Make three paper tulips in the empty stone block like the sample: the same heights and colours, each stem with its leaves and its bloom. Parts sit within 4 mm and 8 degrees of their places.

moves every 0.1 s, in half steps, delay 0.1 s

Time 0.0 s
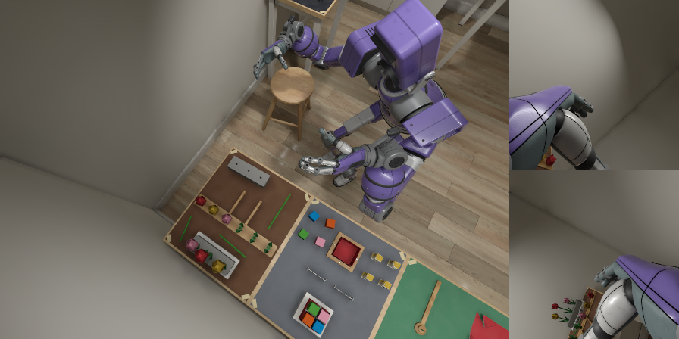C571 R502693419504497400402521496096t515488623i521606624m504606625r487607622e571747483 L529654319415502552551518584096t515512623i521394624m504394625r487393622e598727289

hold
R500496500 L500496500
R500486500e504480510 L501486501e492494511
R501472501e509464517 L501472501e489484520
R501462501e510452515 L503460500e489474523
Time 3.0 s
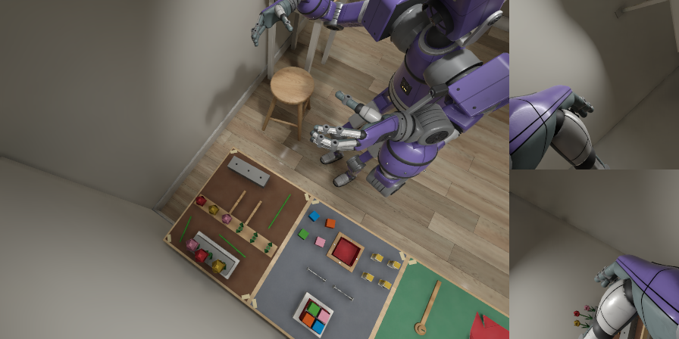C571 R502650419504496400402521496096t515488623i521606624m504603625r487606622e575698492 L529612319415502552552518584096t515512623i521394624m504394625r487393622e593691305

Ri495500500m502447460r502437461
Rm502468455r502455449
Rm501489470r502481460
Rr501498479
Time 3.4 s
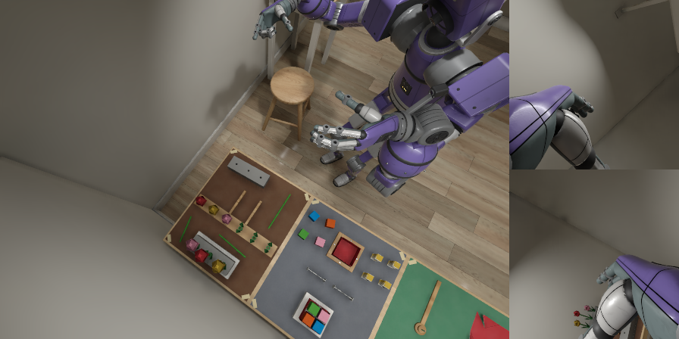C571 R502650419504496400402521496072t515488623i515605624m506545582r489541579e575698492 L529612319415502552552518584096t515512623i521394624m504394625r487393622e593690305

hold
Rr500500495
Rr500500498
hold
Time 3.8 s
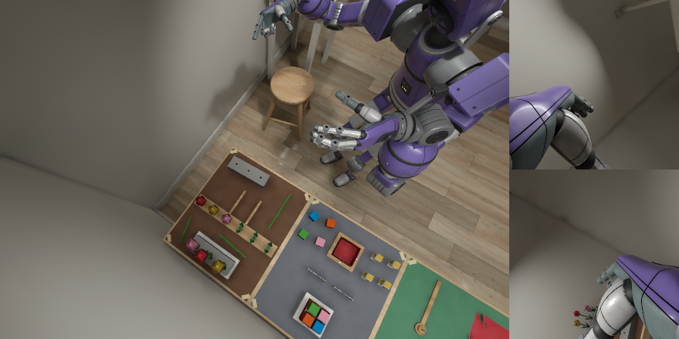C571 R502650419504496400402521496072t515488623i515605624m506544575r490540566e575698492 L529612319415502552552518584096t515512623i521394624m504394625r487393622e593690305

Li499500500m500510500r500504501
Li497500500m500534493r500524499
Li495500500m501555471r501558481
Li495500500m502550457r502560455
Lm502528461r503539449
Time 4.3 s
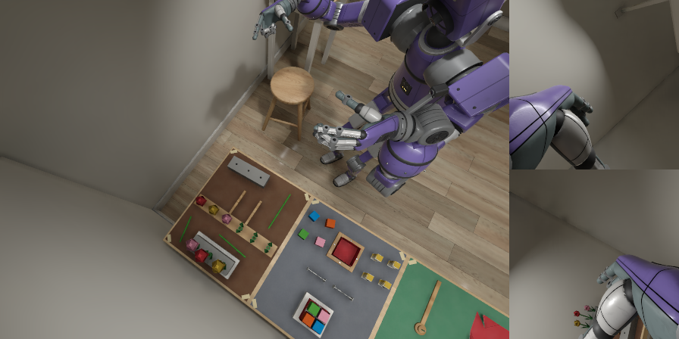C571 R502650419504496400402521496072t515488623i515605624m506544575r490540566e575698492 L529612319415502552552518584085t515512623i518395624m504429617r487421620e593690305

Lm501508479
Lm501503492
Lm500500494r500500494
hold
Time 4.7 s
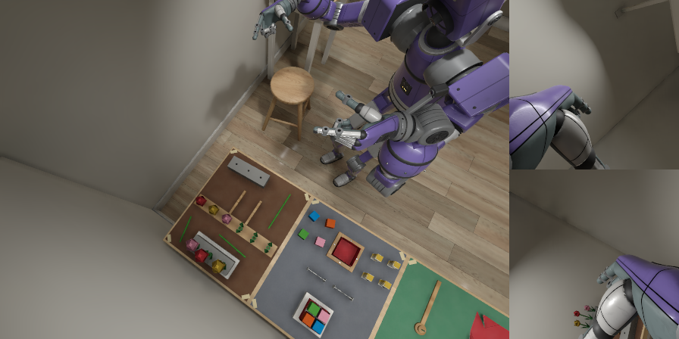C571 R502650419504496400402521496072t515488623i515605624m506544575r490540566e575698492 L529612319415502552552518584072t515512623i515395624m506456579r490460570e593690305

hold
Rt500504501i500490502 L504522504491508492500t500496501i500510502
Rt500510501i500485501 L509548508483518483500t500490502i500515502
Rt500511501i500484497 L511564511480524480500t500489501i500516501
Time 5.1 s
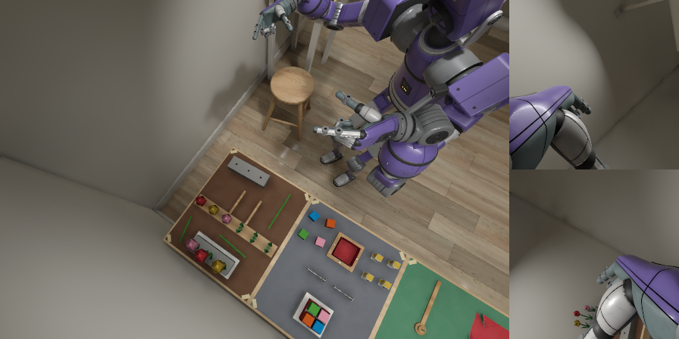C571 R502650419504496400402521496070t515488623i515603624m506544575r490540566e575698492 L529614320416505554554519582070t515512623i515397624m506456574r490460566e594691305

Rt500512500i500488491 L512570514480524480500t500487500i500512500
Rt500510496i501488484 L514576517480524480500t500490500i500511500
R500500500t500512488i501489486 L519584521480524480500t500489500i500512500
Rt500512483i501490491 L522590524479524479500t500488500i500512500
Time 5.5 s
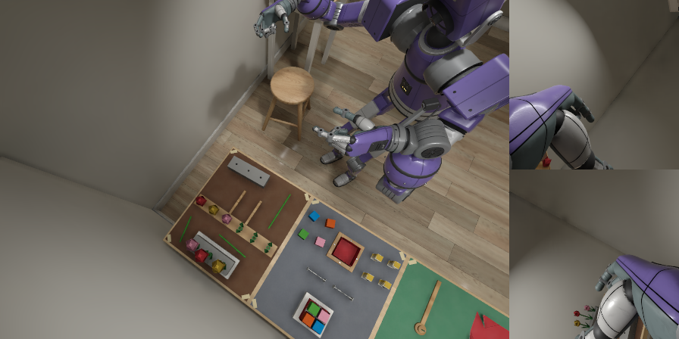C571 R502650419504496400402521496045t515503624i515582616m506544575r490540566e575698492 L532629323428525565569521569046t515497624i515415626m506456574r490460566e603696301

Rt500509486i501490497 L520590525477524481500t500489500i500510500
Rt501510492i501489500 L522592527479524482500t500490500i500505500
Rt501511497i501490500 L523594528479522482500t500491500i500503500
Rt502511499i501495500 L524592529479522482500t500494499i501510498r500500499
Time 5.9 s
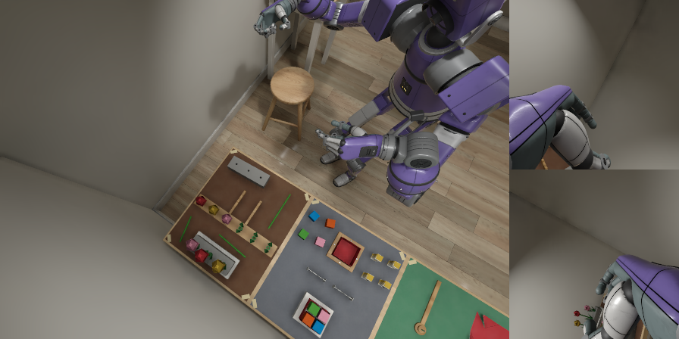C571 R502650419504496400402521496024t516517607i517569608m506544574r490540566e575698492 L537649328444544570582520553027t515484625i515428626m506456574r490460566e615702299

Rt501509500i500497500 L523590531477522481500t500501500i500501500r500499500e541520504
Rt501506500i500498500 L524592532477524481500t500500499i500501500
Rt500501500i500498499 L522588532476522482500t501488498i501508498m500500499r500500499
Rt500502498i502491496m500500498r500500498 L522582532476522482500t500498500i499498500m500500501r500501500
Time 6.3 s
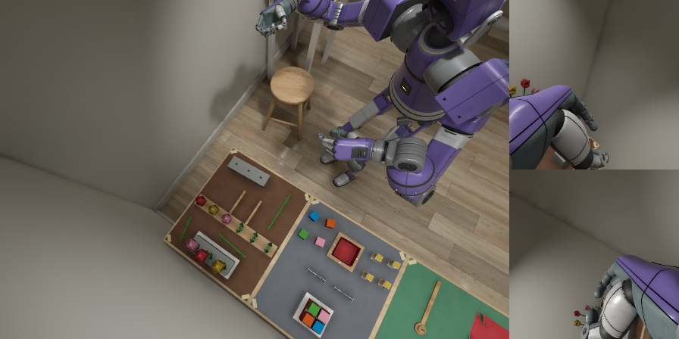C571 R502650419504496400402521496010t517529607i518564608m506543574r490540566e575698492 L543669335462561569592516536021t515480624i516431625m506456574r490459566e625707300

Rt499500500i500499500m501500500r500500501 L522578529476522482500t500500501m500500501
Rt500503499i500497499r500500499 L520574528476522482500m500500501r500500501
Rt500501501i499504502m500500501r500500501 L517568528476520482500
L516560527474520483500
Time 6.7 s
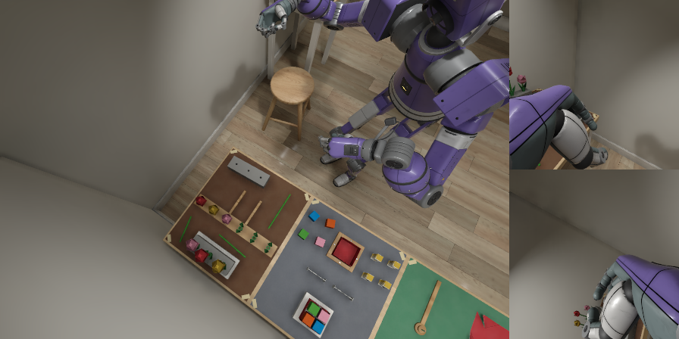C571 R502650419504496400402521496006t517530606i518560607m507543574r490540566e575698492 L548686341482577562598509518019t515477624i515430625m506456575r490460566e630707299

L514550522476518485500
L509528514484512490500
L503510506
hold
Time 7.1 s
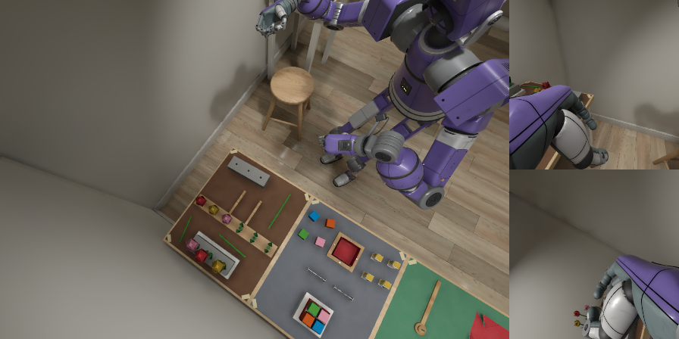C571 R502650419504496400402521496007t517531606i518562608m506543574r490540566e575698492 L552697345497586550600501506020t515478625i515429625m506456575r490460566e629706298

hold
hold
R501498499499500499500
R504494496496498496500
R507488493490494493500
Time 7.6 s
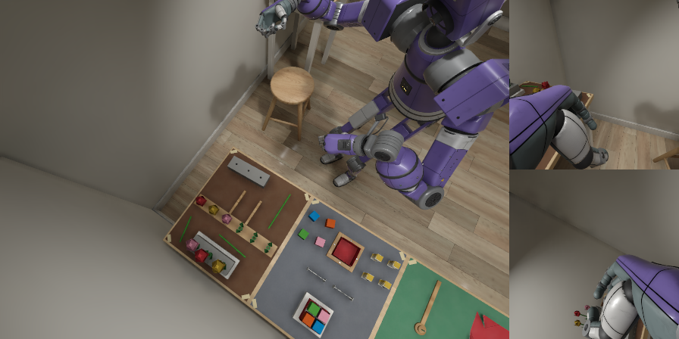C571 R502650418504496400402521495007t517531606i518562608m506543574r490540566e575698492 L552697345497587550600500505020t515478625i515429625m506456575r490460566e629705298

R511480489483490489500e496498499
R514472486476488485500e494496500
R517466483471486481500e493496499
R520460483466482475500e490500496
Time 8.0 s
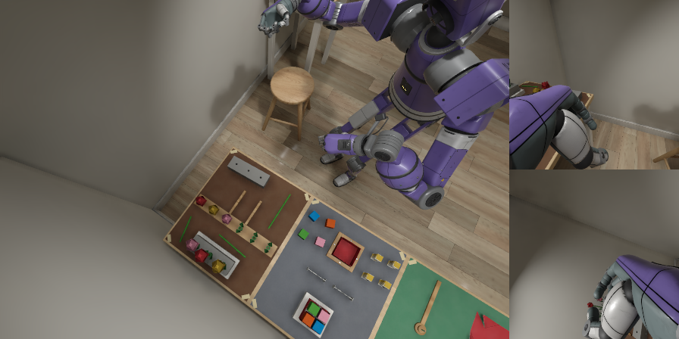C571 R504645416510482402405529485007t517531606i518562608m506543574r490540566e574698492 L552697345497587550600500505020t515478625i515429625m506456575r490460566e629705298

R522452483461478471500e489498494
R522448486456474465500e486498495
R521444490453470460500e486496495
R518440493451466453500e484496493
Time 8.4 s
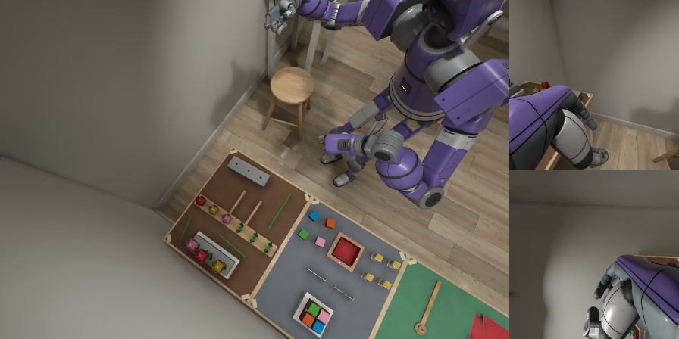C571 R509633413517451414418541460007t517531606i518562608m506543574r490540566e572697491 L552697345497587550600500505020t515478625i515429625m506456575r490460566e629705298

R517436497450462448500e483494492
R511438503448458441500e483496492
R504438507445452436500e482496493
R496442510445448430500e480494492
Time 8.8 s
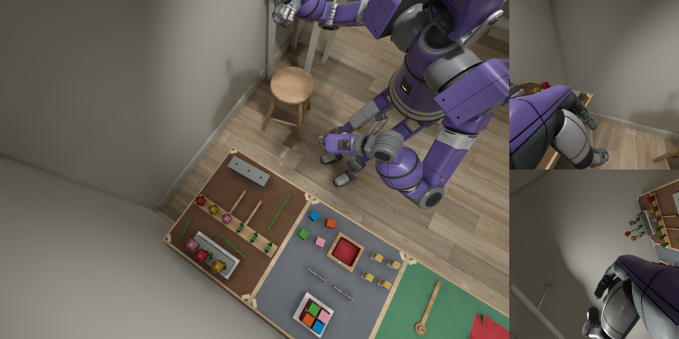C571 R512619414511418444452545425007t517531606i518562608m506543574r490540566e568696490 L552697345497587550600500505020t515478625i515429625m506456575r490460566e629705298

R487448513447444423500e480494492
R480454512449442420500e480494492
R472462509449436414500e480492492
R463474503452432412500e480490492
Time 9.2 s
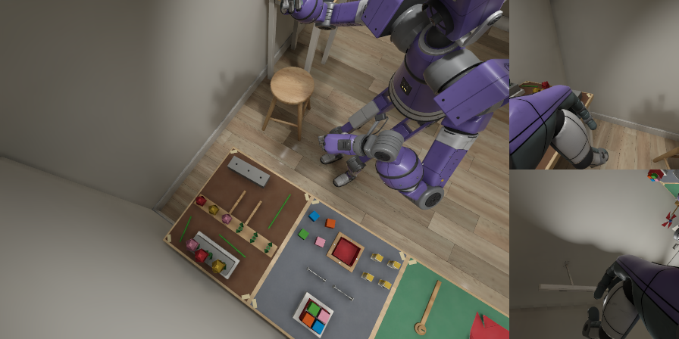C571 R508608417477406476509522403007t517531606i518562608m506543574r490540566e564694489 L552697345497587550600500505020t515478625i515429625m506456575r490460566e629706298

R458484498453428407500e479490490
R456496488456426407500e479490490
R457506478458422406500e480488492
R461514468459422404500e480488492
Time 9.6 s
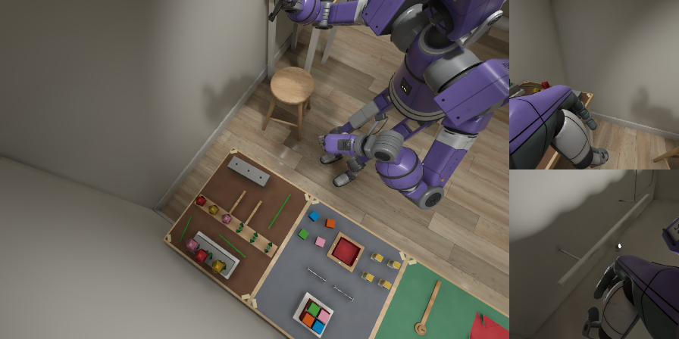C571 R497606416431431480554469422007t517531606i518562608m506543574r490540566e559692487 L552697345497587550600500505020t515478625i515429625m506456575r490460566e629706298

R465522458462420402500
R475530451465420401500
R487532445468422401500
R496538441470422401500
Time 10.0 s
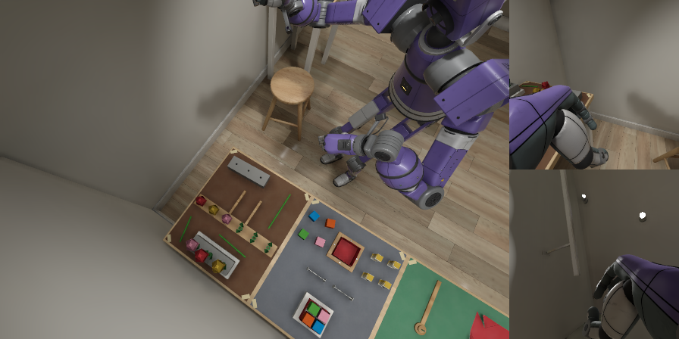C571 R490613406419478447543415469007t517531606i518562608m506543574r490540566e555690485 L552697345497587550600500505020t515478625i515429625m506456575r490460566e629705298

R494556441479430396500e486486497
R477596449497450394500
R467630462519472406500e501504499
R467648479533486418500e506510497
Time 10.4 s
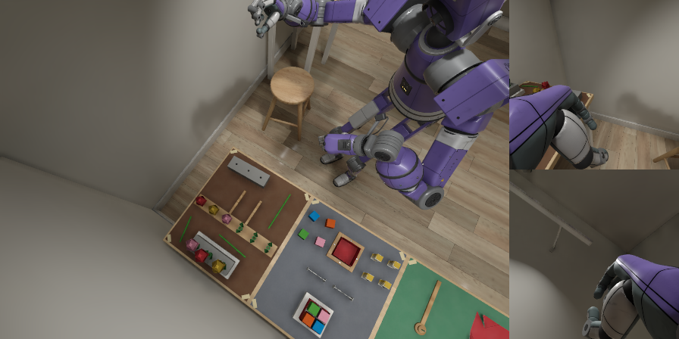C571 R488630393449523417481403486007t517531606i518562608m506543574r490540566e552687485 L552697345497587550600500505020t515478625i515429625m506456575r490460566e629706298

R484642493537492430500e507512496
R499638501539492437500e507510498 L500500500
R513624507537490444500e504506499
R521614512536490449500e501504499
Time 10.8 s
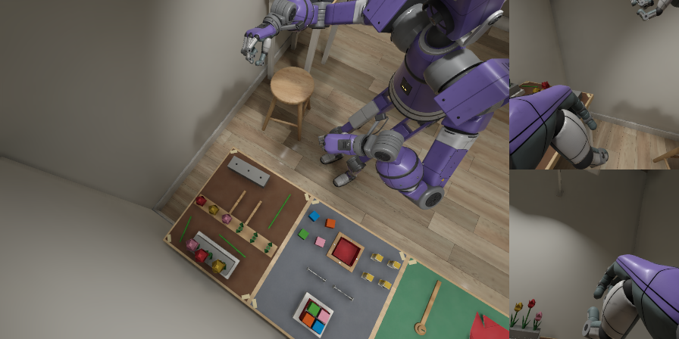C571 R486661392476562425440430461007t517531606i518562608m506543574r490540566e554689484 L552697345497587550600500505020t515478625i515429625m506456575r490460566e629705298

R529598517533490454500e501504499
R531588519532490459500e500504497
R533574524531490463500e500502497
R534564525528490466500e500502497
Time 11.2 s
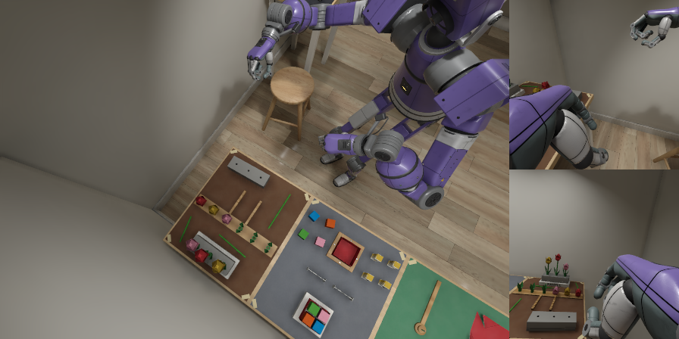C571 R493682396504581441426463444007t517531606i518562608m506543574r490540566e555691483 L552697345497587550600500505020t515478625i515429625m506456575r490460566e628705298

R534554525525490471500e500502497
R531546522521492476500e499502499
R529536519518492479500e500502500
R523528517514494483500e499500499
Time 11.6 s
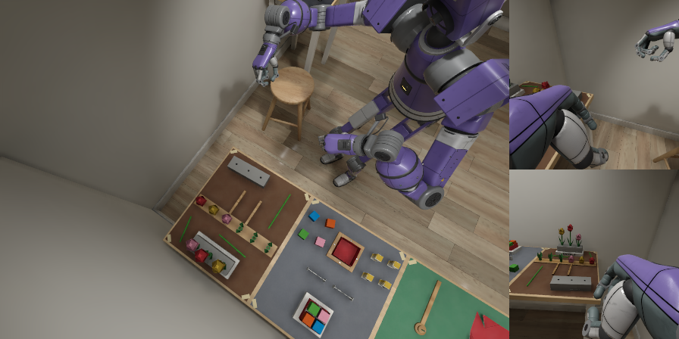C571 R501693402524586456425488435007t517531606i518562608m506543574r490540566e555692483 L552697345497587550600500505020t515478625i515429625m506456575r490460566e629705298

R520520514511494486500e499500499
R513514510507496490500e499500499
R509506506506498494500e499500499
R503502503
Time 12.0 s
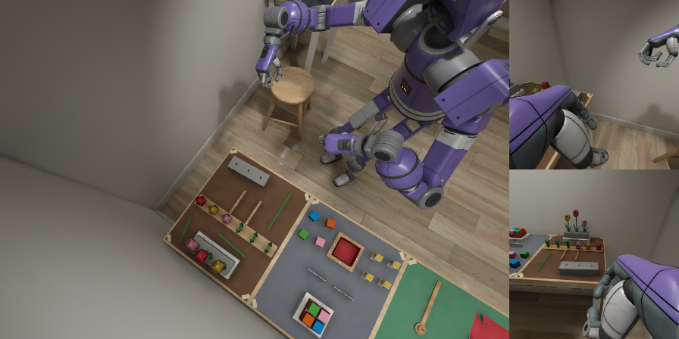C571 R505697405534586463427499432007t517531606i518562608m506543574r490540566e555692483 L552697345497587550600500505020t515478625i515429625m506456575r490460566e628706298

hold
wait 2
B502500501
B510498505
B521496512
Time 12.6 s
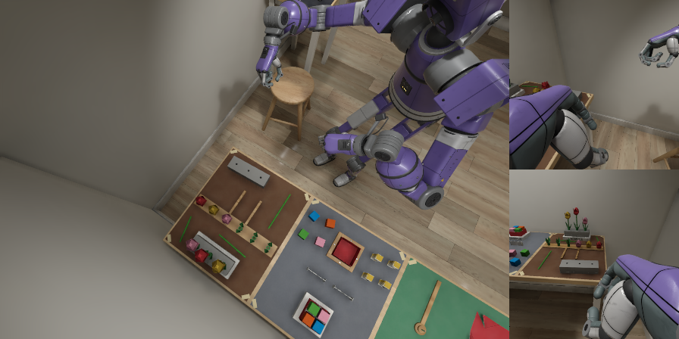C571 R505697405534587464427500432007t517531606i518562608m506543574r490540566e554692483 L552697345497587550600500505020t515478625i515429625m506456575r490460566e628705298

B533494518
B543493524
B552492528
B559491533
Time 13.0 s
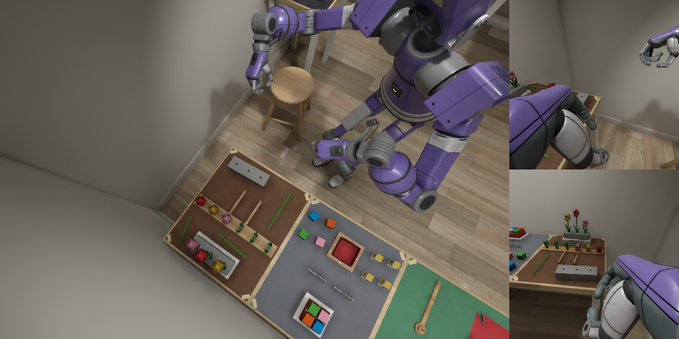C571 R494697396536587465430500429007t517531606i518562608m506543574r490540566e539692476 L543697338494587550599501510020t515478625i515429625m506456575r490460566e621706294

B564490535
B567490537
B569490538
B569490538
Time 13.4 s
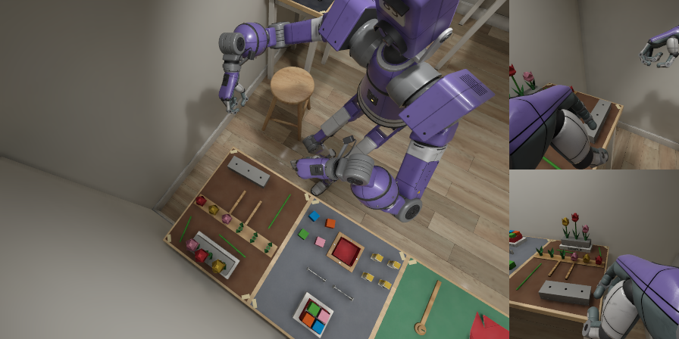C571 R470697374539587469437500422007t517531606i518562608m506543574r490540566e507692458 L524697322490587549598500520020t515478625i515429625m506456575r490460566e607705286

B566490536
B561490534
B554491530
B548492527
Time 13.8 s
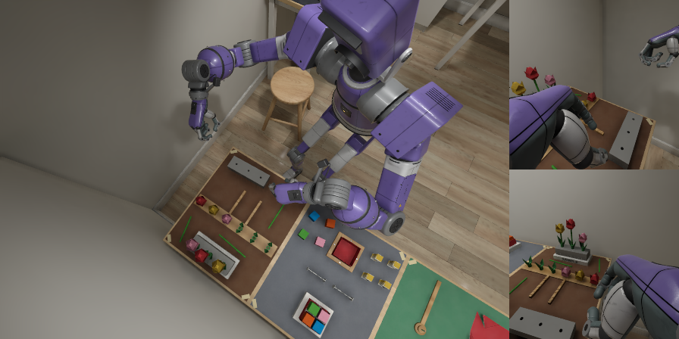C571 R446697348542587474446501416007t517531606i518562608m506543574r490540566e475692436 L506697302485587548595500530020t515478625i515429625m506456575r490460566e592705275

B539494522
B528496516
B517497509
hold
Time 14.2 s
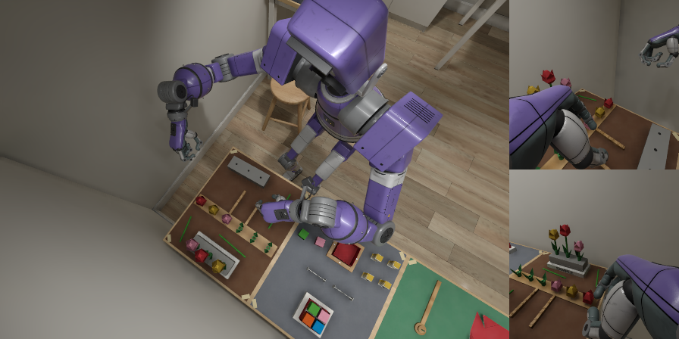C571 R433697331544587476452501412007t517531606i518562608m506543574r490540566e456692421 L496697289482587547593500536020t515478625i515429625m506456575r490460566e584705268

hold
hold
hold
hold
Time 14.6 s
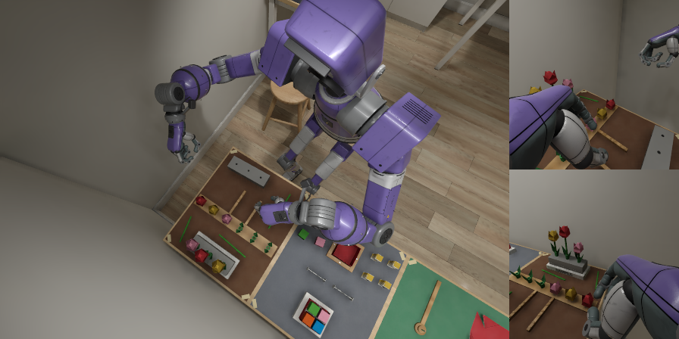C571 R433697330544587476452500412007t517531606i518562608m506543574r490540566e455692419 L496697288481587546593500537020t515478625i515429625m506456575r490460566e583705268

hold
hold
R496514485504514501500
R490530465506528503500
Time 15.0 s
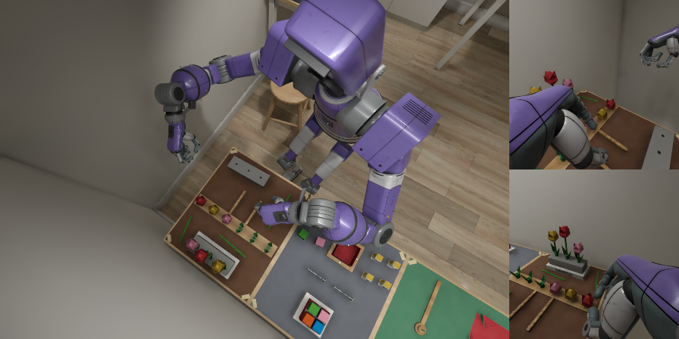C571 R433697330544587476452500412007t517531606i518562608m506543574r490540566e455692419 L496697288481587546593500537020t515478625i515429625m506456575r490460566e583705267

R488540449506536503500
R485542441507536504500
R481546434507536504500
R478550428506536506500
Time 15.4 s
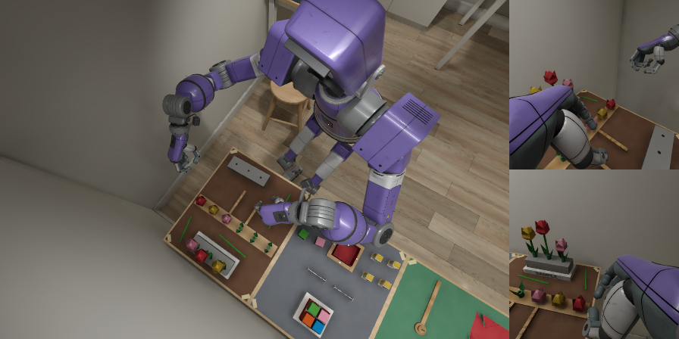C571 R430704321537589472434503425007t517531606i518562608m506543574r490540566e455695414 L496697288481587546593500537020t515478625i515429625m506456575r490460566e583705267

R478554423506536506500
R478558420507538507500
R478560420509538506500
R479560421509536506500
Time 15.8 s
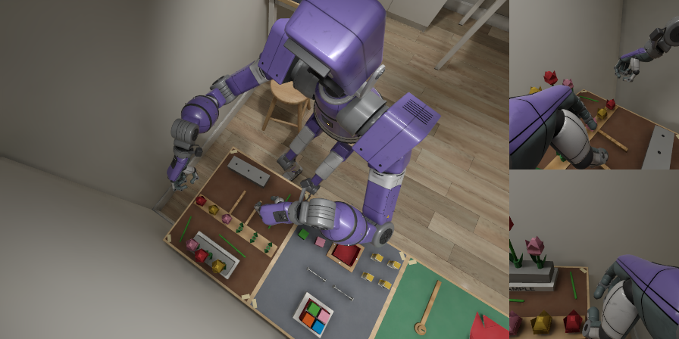C571 R425715305526591468417504445007t517531606i518562608m506543574r490540566e456701399 L496697288481587546593500537020t515478625i515429625m506456575r490460566e583705267

R478562423507536507500
R479564427506536506500
R479564432506538506500
R481560442507536504500
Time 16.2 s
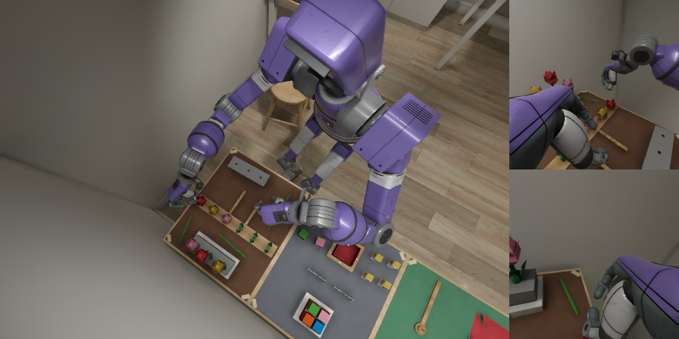C571 R420728289515593467405504468007t517531606i518563608m506543574r490540566e461705381 L496697288481587546593500537020t515478625i515429625m506456575r490460566e583705267

R485558452507536504500
R487558462507536504500
R490558473507538504500
R494550483507536504500
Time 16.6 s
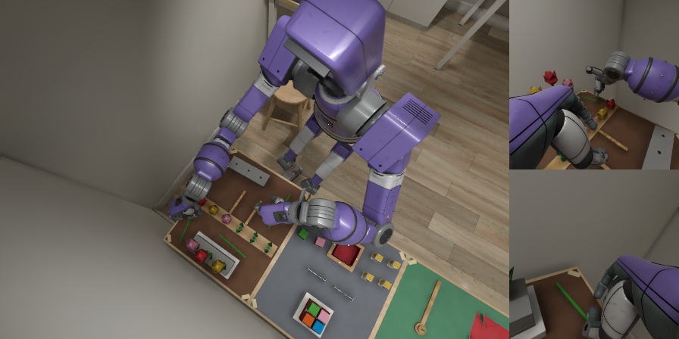C571 R416740278504595470400502493007t517531606i518562608m506543574r490540566e466704365 L496697288481587546593500537020t515478625i515429625m506456575r490460566e583705267

R498532493504522504500
hold
hold
R500502503
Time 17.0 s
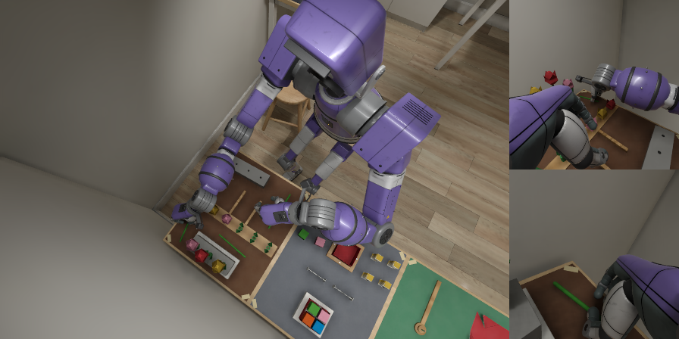C571 R415747276497596472400500510007t517531606i518562608m506543574r490540566e470703357 L496697288481587546593500537020t515478625i515429625m506456575r490460566e583705267

hold
R500506500
R501510501501502499500
R500512503
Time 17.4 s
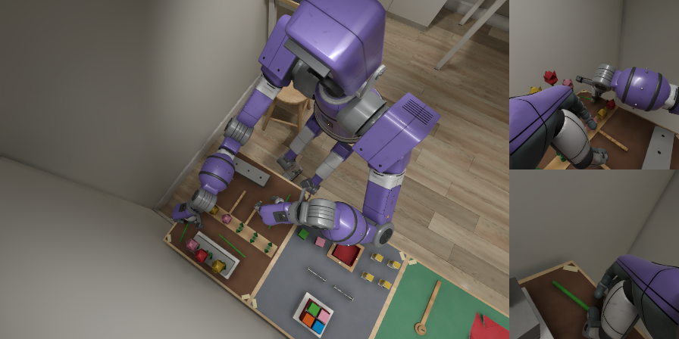C571 R415747276497596473400500509007t517531606i518562608m506543574r490540566e470703358 L496697288481587546593500537020t515478625i515429625m506456575r490460566e583705267

R500512503
R500512500
R500512500
R500510500
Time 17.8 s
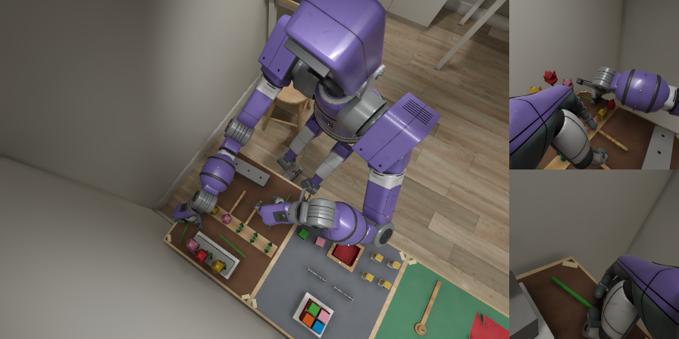C571 R415750277497596473401500510007t517531606i518562608m506543574r490540566e471704357 L496697288481587546593500537020t515478625i515429625m506456575r490460566e583705267

R500512500
R500512500
R500500500
hold
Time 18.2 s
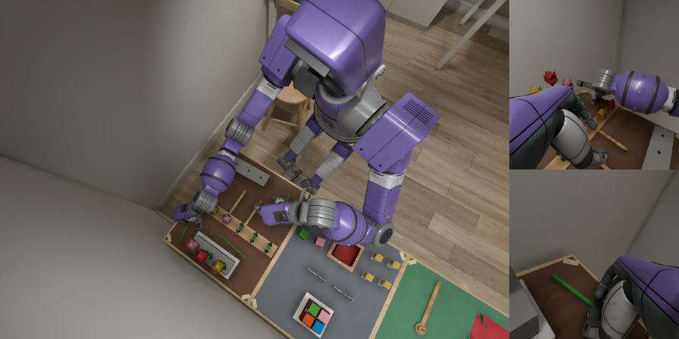C571 R415751277497596473401500510006t517531606i518562608m506543574r490540566e471704357 L496697288481587546593500537020t515478625i515429625m506456575r490460566e583705267

R500500500
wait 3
Rt500501500i500498500
Rt500505500i500495500
hold
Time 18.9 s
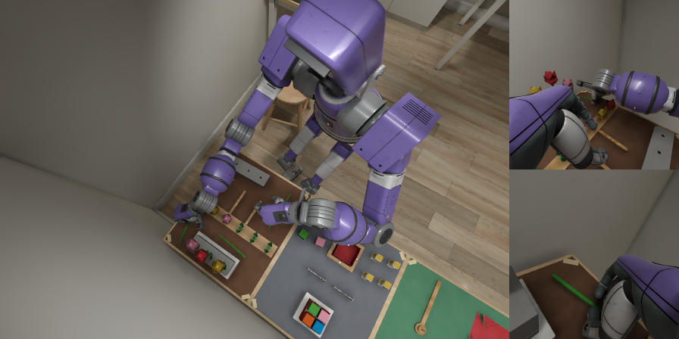C571 R415751277497596473401500510006t517532606i518562608m506543574r490540566e471704357 L496697288481587546593500537020t515478625i515429625m506456575r490460566e583705267

Ri501495500
Ri501495500
Rt500501500i501495500
Rt500501500i500495500
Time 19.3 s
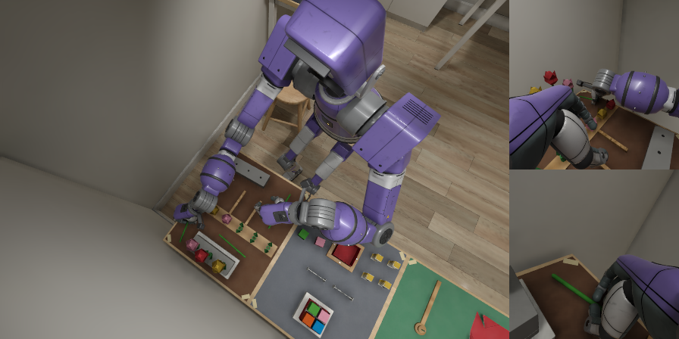C571 R415751277497596473401500510000t517536606i519556608m506543574r490540566e471704357 L496697288481587546593500537020t515478625i515429625m506456575r490460566e583705267

Rt500498499i500499499
Rt500501498i500498498m500500498r500500498
Rm500500497r500500497
Rt500503499i500497499m500500497
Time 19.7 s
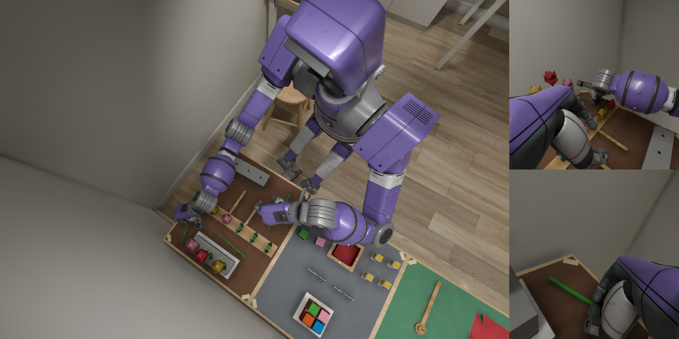C571 R415751277497596473401500510000t517536605i519554607m506543573r490540565e471704357 L496697288481587546593500537020t515478625i515429625m506456575r490460566e583705267

Rm500500497r500500497
Rm500500497r500500497
Ri500499500m500500497
Rr500501498
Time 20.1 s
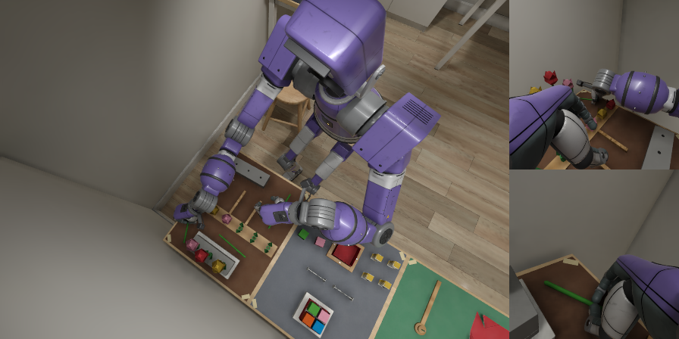C571 R415751277497596473401500510000t517536605i519553608m506543569r490540561e471704357 L496697288481587546593500537020t515478625i515429625m506456575r490460566e583705267

R500500500
R501488501501494501500 L501512482504504496500
R500472503503486506500 L501526459507510493500
R497460506504478510500i501498499 L503538439506506494500
R497458511506470514500 L508542432500496500500
